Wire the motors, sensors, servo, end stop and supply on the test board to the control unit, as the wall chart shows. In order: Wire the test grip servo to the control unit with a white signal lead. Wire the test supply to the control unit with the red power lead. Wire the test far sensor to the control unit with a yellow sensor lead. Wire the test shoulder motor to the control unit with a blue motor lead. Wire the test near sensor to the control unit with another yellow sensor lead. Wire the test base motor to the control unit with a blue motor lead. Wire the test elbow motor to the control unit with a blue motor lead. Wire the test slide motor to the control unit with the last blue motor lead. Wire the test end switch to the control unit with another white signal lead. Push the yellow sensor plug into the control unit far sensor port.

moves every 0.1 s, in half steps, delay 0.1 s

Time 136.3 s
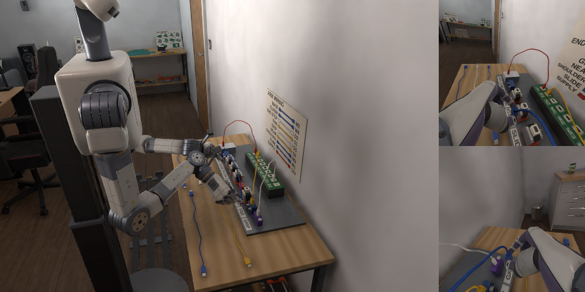C528 R512674473569570516522500402004t514533625i516560626m507545563r490543556l478542551e425648424 L495674552569571516522500402004t508468624i517442625m506455562r490457556l478458551e391646550

B500557500
B499550500
B499539500
B500527500
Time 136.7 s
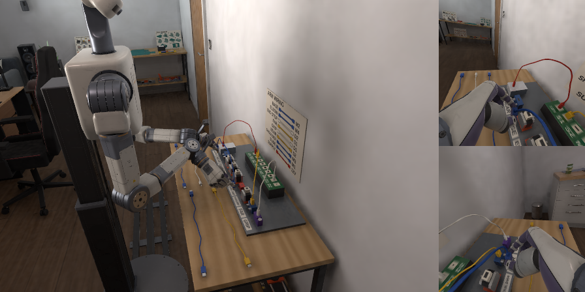C528 R506674498569570515522500402004t514533625i516560626m507545563r490543556l478542551e419648449 L490674577569571515522500402004t508468624i517442625m506455562r490457556l478458551e386646574

B500512500
hold
L502498492
hold
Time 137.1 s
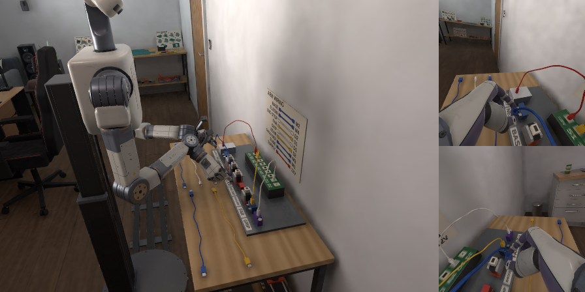C528 R504674505569570515522500402004t514533625i516560626m507545563r490543556l478542551e418648456 L488674584569571515522500402004t508468624i517442625m506455562r490457556l478458551e384646581

hold
hold
hold
hold
